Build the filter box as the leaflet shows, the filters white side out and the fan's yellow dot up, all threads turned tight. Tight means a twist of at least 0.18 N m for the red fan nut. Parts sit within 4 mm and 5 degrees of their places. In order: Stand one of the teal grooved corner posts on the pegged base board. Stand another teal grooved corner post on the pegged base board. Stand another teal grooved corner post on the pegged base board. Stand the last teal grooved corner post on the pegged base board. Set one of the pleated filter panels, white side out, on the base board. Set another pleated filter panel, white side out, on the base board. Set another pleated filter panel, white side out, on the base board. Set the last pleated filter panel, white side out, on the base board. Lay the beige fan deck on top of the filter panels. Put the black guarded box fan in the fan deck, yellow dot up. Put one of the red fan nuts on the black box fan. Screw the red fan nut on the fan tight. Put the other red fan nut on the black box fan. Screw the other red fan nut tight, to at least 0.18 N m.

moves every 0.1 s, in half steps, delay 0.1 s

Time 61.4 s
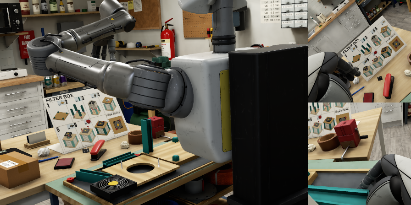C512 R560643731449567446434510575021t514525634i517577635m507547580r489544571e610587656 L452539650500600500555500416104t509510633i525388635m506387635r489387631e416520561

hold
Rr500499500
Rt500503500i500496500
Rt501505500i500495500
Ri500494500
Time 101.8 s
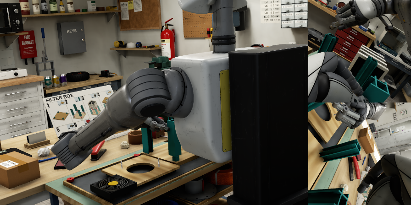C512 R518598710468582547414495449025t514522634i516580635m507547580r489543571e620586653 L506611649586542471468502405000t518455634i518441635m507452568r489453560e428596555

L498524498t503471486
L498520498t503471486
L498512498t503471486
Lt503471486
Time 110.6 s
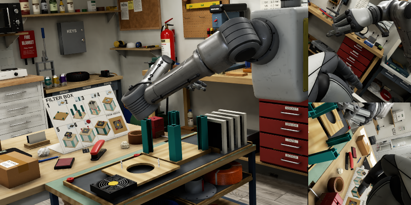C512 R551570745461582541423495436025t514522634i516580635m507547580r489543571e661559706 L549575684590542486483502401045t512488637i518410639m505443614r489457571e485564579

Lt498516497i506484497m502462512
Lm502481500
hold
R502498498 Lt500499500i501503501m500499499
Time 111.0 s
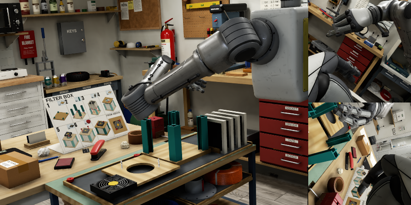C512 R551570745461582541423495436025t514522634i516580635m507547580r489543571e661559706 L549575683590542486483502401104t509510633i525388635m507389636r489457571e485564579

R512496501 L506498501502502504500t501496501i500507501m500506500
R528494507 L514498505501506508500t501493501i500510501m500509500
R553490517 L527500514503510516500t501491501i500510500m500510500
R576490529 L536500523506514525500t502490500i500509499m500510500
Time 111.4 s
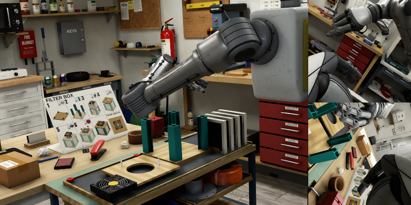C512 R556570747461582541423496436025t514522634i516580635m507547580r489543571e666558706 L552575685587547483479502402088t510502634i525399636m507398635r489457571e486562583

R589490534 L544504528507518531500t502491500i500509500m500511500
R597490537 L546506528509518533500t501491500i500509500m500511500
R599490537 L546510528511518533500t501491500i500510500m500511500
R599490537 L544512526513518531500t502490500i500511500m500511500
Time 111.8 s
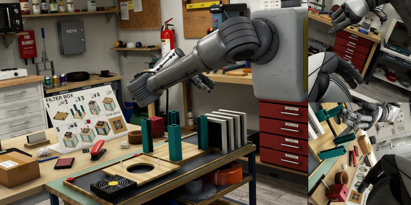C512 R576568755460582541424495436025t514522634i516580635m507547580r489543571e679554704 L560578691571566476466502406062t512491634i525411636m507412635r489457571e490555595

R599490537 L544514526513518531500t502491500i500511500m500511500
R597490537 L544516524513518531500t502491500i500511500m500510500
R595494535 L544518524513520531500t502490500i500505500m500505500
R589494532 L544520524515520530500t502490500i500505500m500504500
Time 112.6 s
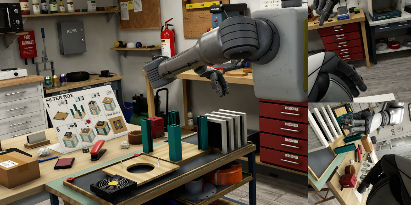C512 R608566768460582541424495436025t514522634i516580635m507547580r489543571e695548699 L576588703530593479441501419031t514475634i525427636m507427635r490457571e505545615

L539532516520518526500t500499500i501500500m500499500
L535534515522520526500t500499500i500499500m500499500r499500500
L531536513522518524500
L527538511522518522500
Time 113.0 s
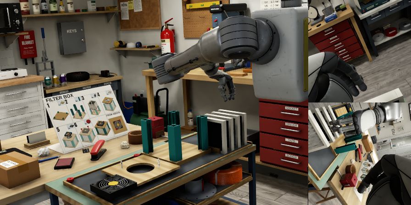C512 R608566768461582541423495436025t514522634i516580635m507547580r489543571e695548699 L583596707510599491431500428029t515472634i525427635m507427635r489457571e512545620

L520532506518514518500
L512522501513510513500
L506510499507504507500
hold
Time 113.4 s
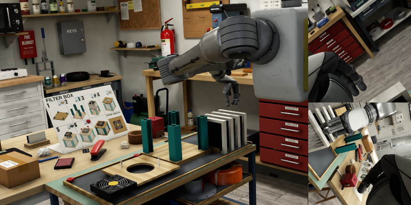C512 R608566768461582541423495436025t514522634i516580635m507547580r489543571e695548699 L585602709499600500425499433029t515472634i525427635m507427635r489457571e515546621

hold
hold
L498506496
L498518496
L500530496
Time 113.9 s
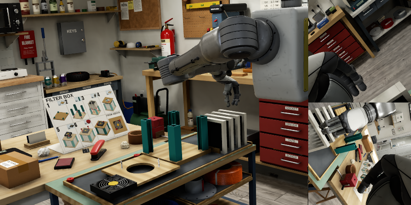C512 R608566768461582541423495436025t514522634i516580635m507547580r489543571e695548699 L585603709500600500426500433029t515472634i525427635m507427635r489457571e515547621

L500536496500500498500
L500534496
L500528496
L500516496
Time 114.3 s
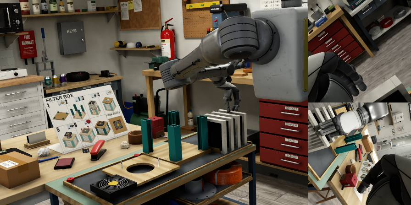C512 R608566768461582541423495436025t514522634i516580635m507547580r489543571e695548699 L585610709501600500426500433029t515472634i525427635m507427635r489457571e517552620

L500508496
hold
L500500498
Li500501500m500501500
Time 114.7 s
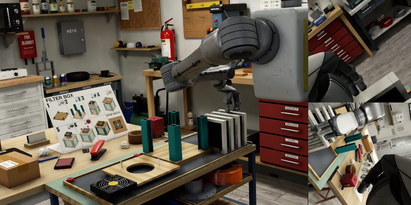C512 R608566768461582541423495436025t514522634i516580635m507547580r489543571e695548699 L585612709500600500426500433029t515472634i525427635m507427635r489457571e517552620

Lt501496500i500505500m500504500
Lm500504500
Li500505500m500504500
Lt500497500i500505500m500504500
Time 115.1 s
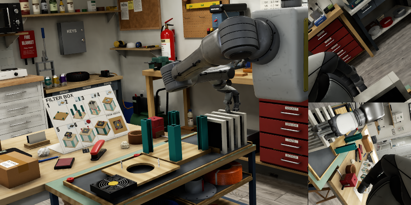C512 R608566768461582541423495436025t514522634i516580635m507547580r489543571e694548699 L585612709500600500426500433020t516468634i525432635m507431635r489457571e517552620

L498498496i500505500m500504500
Lt500502500i500501500m500505500
Li500499500m500505500
Lt501490498i499505499m500503499r500500499
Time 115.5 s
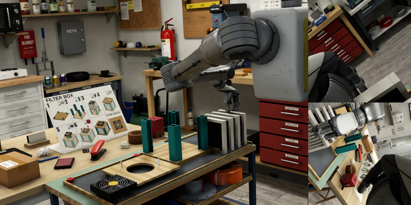C512 R608566768461582541423495436025t514522634i516580635m507547580r489543571e694548699 L585612709500600500426500433019t515470634i525434636m507436636r489457571e517552620

Lt502479494i499510497m500505497r500500497
Lt503472491i498513496m499509495
Lt502475491i498513495r500500497
Lt502475491i498514495m499512495r500500497
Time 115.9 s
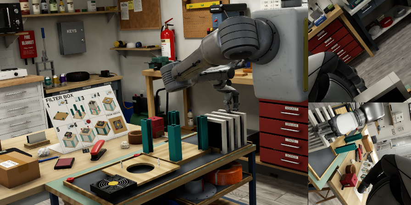C512 R608566768461582541423495436025t514522634i516580635m507547580r489543571e694548699 L585612709501600500426500433014t516466634i526435636m506435635r489457568e517552620

L500492496t502476492r500500497
L500482496t502476491r500499497
L500460496t502475491r500499497
L500436496t502475491r500499497e489460511
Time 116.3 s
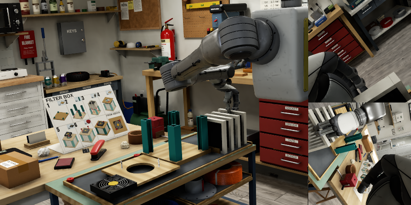C512 R608566768461582541423495436025t514522634i516580635m507547580r489543571e694548699 L585609709500600500426500433014t516466634i526436636m507435635r489456564e516551620

L500412496t502475491r500499497
L500398496t502475491
L500392496t502475491r500499498
L500392496t503475491r500499499
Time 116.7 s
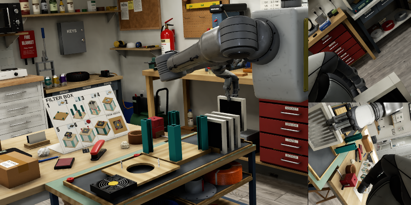C512 R608566768461582541423495436025t514522634i516580635m507547580r489543571e695548699 L585589709500600500426501433014t516466634i526436636m507435635r489455561e512540622

L500394496t503475491r500499499
L498398498t503475491
L498418498t503475491
L500444496t503475491
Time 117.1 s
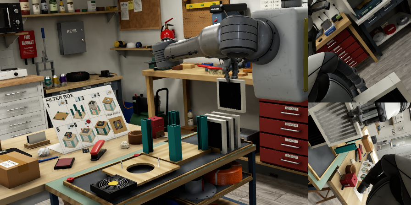C512 R608566768461582541423495436025t514522634i516580635m507547580r489543571e695548699 L585570709500600500426501433014t516466634i526436636m507435635r489454560e511529624

L500470496t503475491
Lt503475491
Lt503475491
Lt503475491
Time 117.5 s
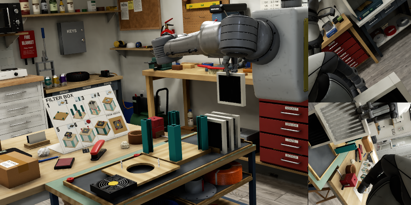C512 R608566768461582541423495436025t514522634i516580635m507547580r489543571e694548699 L585566709500600500426500433014t516466634i526436636m507435635r489454560e511526624

Lt503475491
Lt503475491i497514495
L495498493t503475491
L481498490t503475491
L461498486t503475491e477498486
L440498480t503475491e462498474
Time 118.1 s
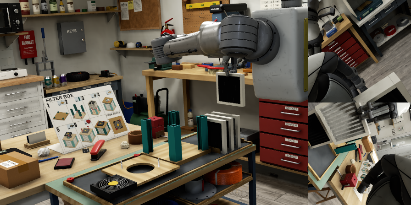C512 R608566768461582541423495436025t514522634i516580635m507547580r489543571e695548699 L583566708500600500426500433014t516466634i526436636m507435635r489454560e508527622

L422498475500498500500t503475491e451498465
L410500472t503475491
L404500471t503475491
L402500471t503475491
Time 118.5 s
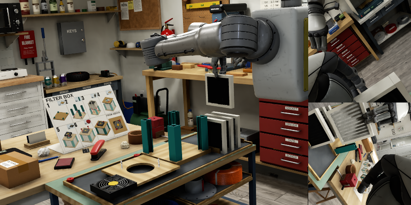C512 R608566768461582541423495436025t514522634i516580635m507547580r489543571e695548699 L566566704500600500426501433014t516466634i526436636m507435635r489454560e496527613

L402500471500498502500t503475491
L404500469t503475491
L406502471t503475491
L414502474t503475491
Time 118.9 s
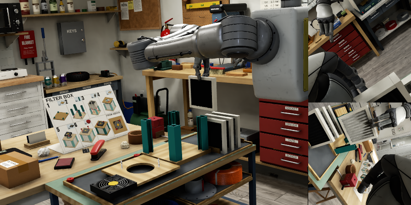C512 R608566768461582541423495436025t514522634i516580635m507547580r489543571e695548699 L546567698500600501427500432014t516466634i526436636m507435635r489454560e486528603

L432502478t503475491
L451502484t503475491
L471500489t503475491
Lt503475491
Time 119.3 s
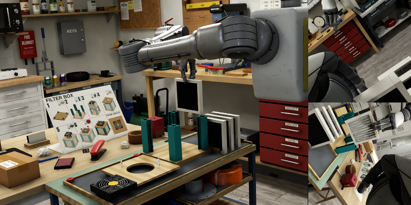C512 R608566768461582541423495436025t514522634i516580635m507547580r489543571e695548699 L533568695500600500427500432014t516466634i526436636m507435635r489454560e482529597

Lt503475491
L500498496500498500500t503475491
L500498496t503475491
Lt503475491
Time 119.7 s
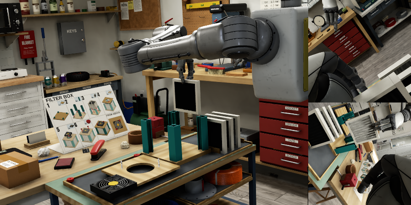C512 R608566768461582541423495436025t514522634i516580635m507547580r489543571e695548699 L532568694500600500427500431014t516466634i526436636m507435635r489454560e482529597

Lt503475491
Lt503475491
Lt503475491
Lt503475491
L502496496t503475491
Lt503475491
Lt503475491
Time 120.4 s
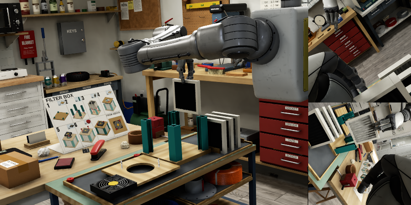C512 R608566768461582541423495436025t514522634i516580635m507547580r489543571e695548699 L532568694500600500427500431014t516466634i526436636m507435635r489454560e482529597

Lt503475491
Lt503475491
L498500496t503475491
L498502496t503475491
L498506496t503475491
L500510498t503475491
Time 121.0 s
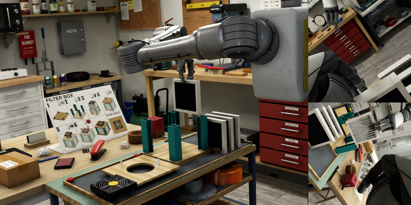C512 R608566768461582541423495436025t514522634i516580635m507547580r489543571e695548699 L532568694500600500427500431014t516466634i526436636m507435635r489454560e482529597

L500514498t503475491
L500516496t503475491
L500514496t503475491
L500510496t503475491
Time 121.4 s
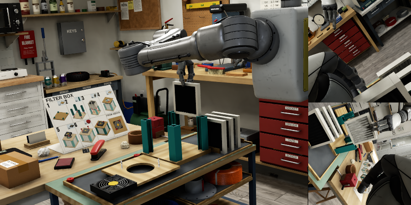C512 R608566768461582541423495436025t514522634i516580635m507547580r489543571e695548699 L532572694500600500427500431014t516466634i526436636m507435635r489454560e482531597

L500504496t503475491i497515494
Lt503475491
Lt503475491
Lt503475491
L500500498t503475491
L500512498t503475491
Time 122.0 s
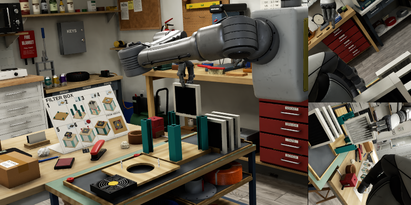C512 R608566768461582541423495436025t514522634i516580635m507547580r489543571e695548699 L532573694500600500427500431014t516466634i526436636m507435635r489454560e482532597

L500528496t503475491e504512502
L500552496t503475491e506524501
L500570496t503475491
L500580496t503475491
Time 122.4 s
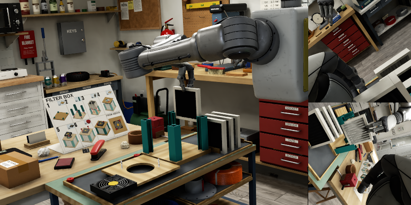C512 R608566768461582541423495436025t514522634i516580635m507547580r489543571e695548699 L532581695500600500427500431014t516466634i526436636m507435635r489454560e483536596

L498580496t503475491
L498578496t503475491
L500576496t503475491
L502564498t503475491
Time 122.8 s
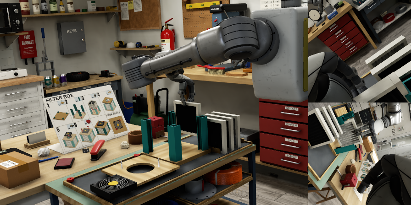C512 R608566768461582541423495436025t514522634i516580635m507547580r489543571e695548699 L532598694500600500427500431014t516466634i526436635m507435635r489454560e486546595

L500548498t503475491
L500530496t503475491
L500516496t503475491
Lt503475491
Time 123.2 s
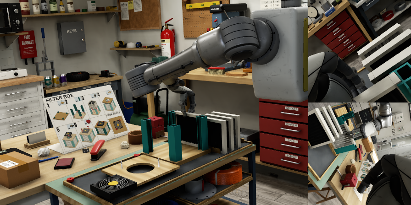C512 R608566768461582541423495436025t514522634i516580635m507547580r489543571e695548699 L532607695500600500427500431014t516466634i526436635m507435635r489454560e487550595

Lt503475491
Lt503475491
Lt503475491
Lt502481494i498511496m500508496
Lt501493499i499504499m500503499
Lt500501500i500499500m499500500
Lm500499500
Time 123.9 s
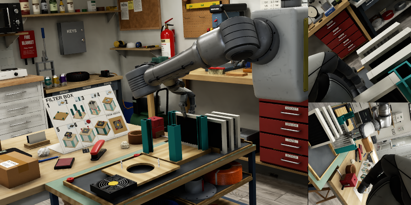C512 R608566768461582541423495436025t514522634i516580635m507547580r489543571e695548699 L532608694500600500427500431017t516468634i526435636m507435636r489454560e487551595

Li500499500m500499500
Lt500500499i500499500m500499500
Lt500502500i500497500m500497500
Lt499506500i500491500m500492500r500501503
Lt499506500r500501506
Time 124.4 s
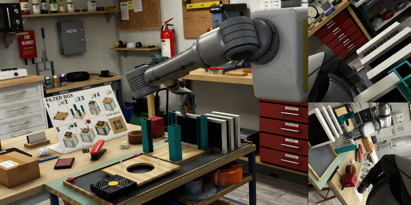C512 R608566768461582541423495436025t514522634i516580635m507547580r489543571e695548699 L532608694500600500427500431024t515471634i526430636m507430636r489454561e487551595

Lt500503500i500495500r500501506
Lr500501506
Lt500499501r500501505
Lt500499500r500501504
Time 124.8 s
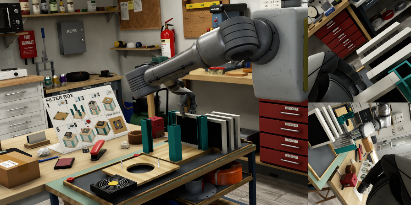C512 R608566768461582541423495436025t514522634i516580635m507547580r489543571e695548699 L532608695500600500427500431032t515474634i526425636m507425636r489456569e487551595

L500490496
L500478496
L506462499
L516450499t500499500i500501500m500501500
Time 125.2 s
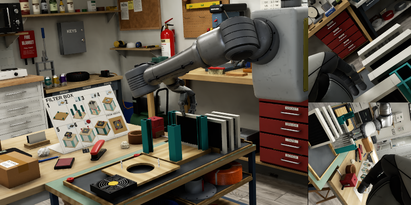C512 R608566768461582541423495436025t514522634i516580635m507547580r489543571e695548699 L533604694500600500427500431031t515473634i526425636m507425636r489456571e487549595

L540454504t500496499i499504499m500503499e506474523
L562468506500502500500t500499500i500501499m500501499
L586486508
L597498511500502500500
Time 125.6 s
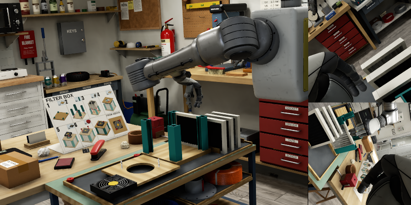C512 R608566768461582541423496436025t514522634i516580635m507547580r489543571e695548699 L544597696500600500427500432028t515472634i526427635m507427635r489456571e489546600

L603506511500502500500i500500501m500500501
L603510511
L600512509
L590514508500502500500
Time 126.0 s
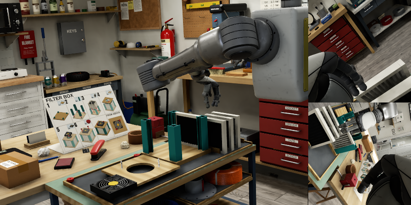C512 R608566768461582541423495436025t514522634i516580635m507547580r489543571e695548699 L565600699499600500426499432029t515472634i526427636m507427636r489456571e499549609

L568512506
L546508502
L522504498
R498496496
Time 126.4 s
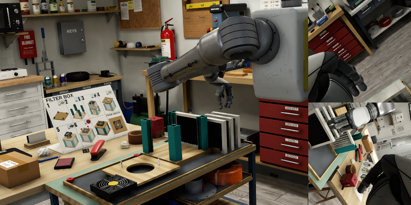C512 R608566768461582541423495436025t514522634i516580635m507547580r489543571e695548699 L576602700499600499426499433029t515472634i526427636m507427636r489456571e505551613

hold
hold
L500506498502500498500
L500516498
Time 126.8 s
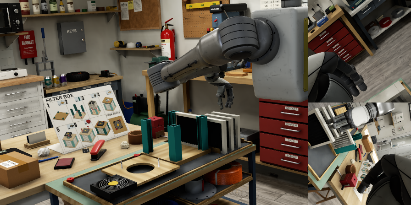C512 R608566768461582541423495436025t514522634i516580635m507547580r489543571e694548699 L576602700500600500426500433029t515472634i526427636m507427636r489456571e506552613

L500528498
L500536498
L500534498
L500526496
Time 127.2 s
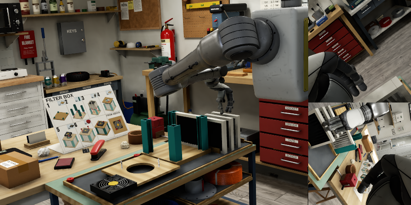C512 R608566768461582541423495436025t514522634i516580635m507547580r489543571e694548699 L576609701500600500426500433029t515472634i526427636m507427636r489456571e507555612

L500516496
L500510496
hold
L500500498
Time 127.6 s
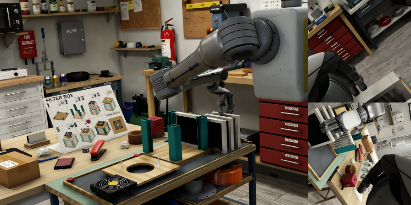C512 R608566768461582541423495436025t514522634i516580635m507547580r489543571e694548699 L576612700500600500426500433029t515472634i526427636m507427636r489456571e508557611

Lt500499500i500503499m500503499
Lt501496500i500506499m500506499
Li500505500m500505500
Lt501496500i500504500m500504500
Lt501497500i500504500m500504500
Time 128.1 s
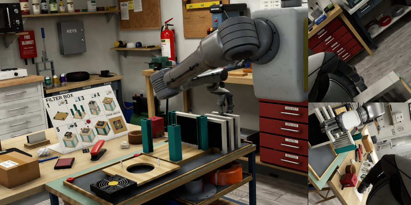C512 R608566768461582541423495436025t514522634i516580635m507547580r489543571e694548699 L576612701500600500426500433020t515468634i526432635m507432635r489456571e508557612

Lt501496500i500505500m500505500
Lt500499500i499500500m500501500
Lt501489497i499503498m500503498r500500499
Lt502480493i498508497m500507496r500500497
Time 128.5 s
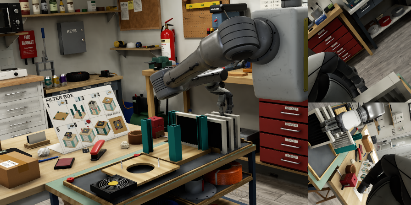C512 R608566768461582541423495436025t514522634i516580635m507547580r489543571e694548699 L576612701500600500426500433018t515468635i526434636m507434636r489456571e508557612

Lt503475491i498512496m499511495
Lt502477492m499511495r500500497
Lt502477492i498513496m499512495r500500497
L500496496t502477492r500500497
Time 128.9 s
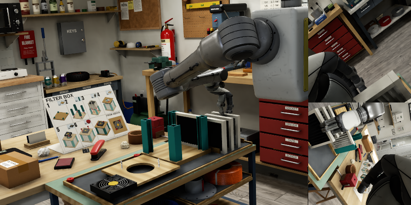C512 R608566768461582541423495436025t514522634i516580635m507547580r489543571e694548699 L576612701500600500426500433015t516465634i525435635m507435635r489456567e508557611

L500492496t502476492r500499497
L498482496t502476491r500499497
L498460496t502476491r500499497
L500436496t502476491r500499497
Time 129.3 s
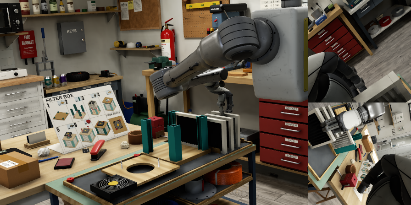C512 R608566768461582541423495436025t514522634i516580635m507547580r489543571e694548699 L576610701500600500426500433014t516466634i525435635m507435635r489455563e507555612

L500414496t502476491e487450515
L500398496t502476491r500499498e484440517
L498392496t501476491r500499499e486436517
L500392496t501477491e490436517
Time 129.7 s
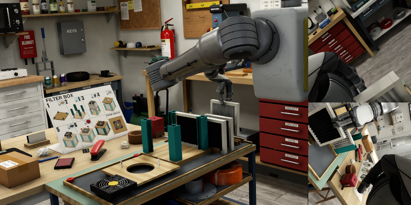C512 R608566768461582541423495436025t514522634i516580635m507547580r489543571e694548699 L576592700500600501426501433014t516465634i525435635m507435635r489454560e503544614

L498394496t501477491
L500400496t501477491
L500420496t501477492
L500444496t501477492
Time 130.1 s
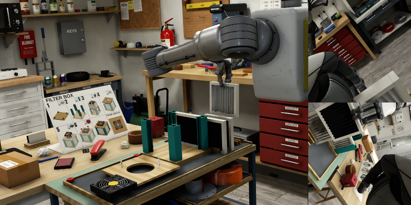C512 R608566768461582541423495436025t514522634i516580635m507547580r489543571e694548699 L576571700500600501426501433014t516465634i525435635m507435635r489453560e501532616

L498470496t501477492
L498488498t501477492
Lt501476492
Lt501476492
